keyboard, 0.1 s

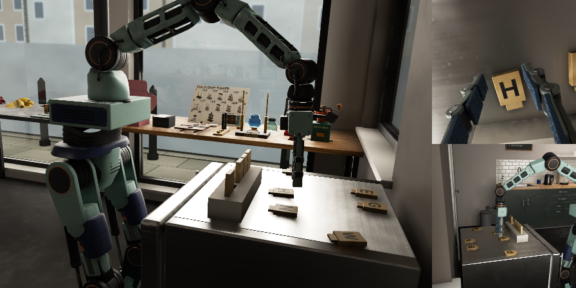R 235 296 953, 5 100 -1, -17 0 -99, 54. Base. Camera 1205, 1 22 98, 100 -4 0

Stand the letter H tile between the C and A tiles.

> d1 f8 s1
